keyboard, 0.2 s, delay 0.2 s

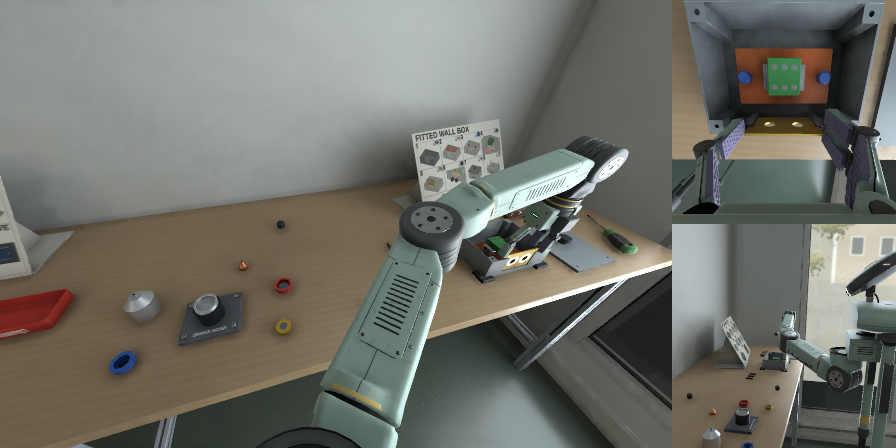R 474 418 443, -1 100 7, 96 -1 27, 96. Base. Head -16 37. Camera 492, 0 61 79, 100 0 0

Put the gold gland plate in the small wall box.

> z15
